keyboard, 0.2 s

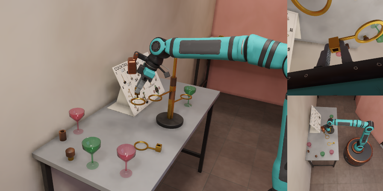R -9 468 1087, -44 90 -3, 7 0 -100, 24. Camera 707, 2 42 91, 100 -4 0

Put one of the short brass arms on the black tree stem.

> d23 r40 w13 q5 x5
